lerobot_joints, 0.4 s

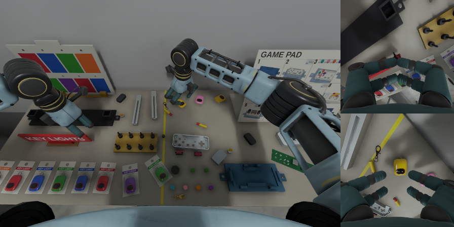R joints 73 15 -77 74 71 -93 106, 527 -44 830, 1 0 -100, 65 -76 1, 38, tips 18 -27 111, 19 27 111, -19 27 111, -19 -27 111. L joints 93 84 -97 131 88 -87 105, 358 303 881, 0 0 -100, -54 -84 0, 0, tips 19 6 109, 19 -8 109, -19 -6 109, -19 7 109. Torso joints 631. Base. Head 0 56. Camera 125 2 1319, 56 0 -83, 0 -100 0
{"right_j1.pos": 72.6, "right_j2.pos": 15.3, "right_j3.pos": -77.0, "right_j4.pos": 73.9, "right_j5.pos": 70.9, "right_j6.pos": -92.8, "right_j7.pos": 105.6, "right_grip.pos": 34, "right_thumb_x.pos": 18.5, "right_thumb_y.pos": -26.7, "right_thumb_z.pos": 111.2, "right_index_x.pos": 18.6, "right_index_y.pos": 27.1, "right_index_z.pos": 111.4, "right_middle_x.pos": -18.6, "right_middle_y.pos": 27.0, "right_middle_z.pos": 111.3, "right_ring_x.pos": -18.6, "right_ring_y.pos": -27.0, "right_ring_z.pos": 111.3, "left_j1.pos": 93.0, "left_j2.pos": 83.7, "left_j3.pos": -96.7, "left_j4.pos": 130.8, "left_j5.pos": 87.8, "left_j6.pos": -87.0, "left_j7.pos": 104.6, "left_grip.pos": 0, "left_thumb_x.pos": 18.8, "left_thumb_y.pos": 6.4, "left_thumb_z.pos": 108.7, "left_index_x.pos": 18.6, "left_index_y.pos": -7.5, "left_index_z.pos": 108.7, "left_middle_x.pos": -18.6, "left_middle_y.pos": -5.5, "left_middle_z.pos": 108.8, "left_ring_x.pos": -18.6, "left_ring_y.pos": 6.6, "left_ring_z.pos": 108.9, "t1.pos": 631.5, "forward.pos": 0.0, "left.pos": 0.0, "turn_left.pos": 0.0, "pan.pos": 0.0, "tilt.pos": 56.1}

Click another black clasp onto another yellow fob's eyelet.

{"right_j1.pos": 71.5, "right_j2.pos": 13.4, "right_j3.pos": -77.2, "right_j4.pos": 69.2, "right_j5.pos": 69.8, "right_j6.pos": -91.3, "right_j7.pos": 107.2, "right_grip.pos": 34, "right_thumb_x.pos": 18.4, "right_thumb_y.pos": -26.8, "right_thumb_z.pos": 111.2, "right_index_x.pos": 18.6, "right_index_y.pos": 27.4, "right_index_z.pos": 111.2, "right_middle_x.pos": -18.6, "right_middle_y.pos": 27.5, "right_middle_z.pos": 111.1, "right_ring_x.pos": -18.6, "right_ring_y.pos": -27.1, "right_ring_z.pos": 110.9, "left_j1.pos": 93.0, "left_j2.pos": 83.7, "left_j3.pos": -96.6, "left_j4.pos": 130.8, "left_j5.pos": 87.9, "left_j6.pos": -87.0, "left_j7.pos": 104.6, "left_grip.pos": 0, "left_thumb_x.pos": 18.6, "left_thumb_y.pos": 4.9, "left_thumb_z.pos": 107.4, "left_index_x.pos": 18.6, "left_index_y.pos": -5.1, "left_index_z.pos": 106.9, "left_middle_x.pos": -18.6, "left_middle_y.pos": -2.3, "left_middle_z.pos": 107.0, "left_ring_x.pos": -18.6, "left_ring_y.pos": 3.0, "left_ring_z.pos": 106.5, "t1.pos": 631.5, "forward.pos": 0.0, "left.pos": -0.1, "turn_left.pos": 0.0, "pan.pos": -0.1, "tilt.pos": 56.0}
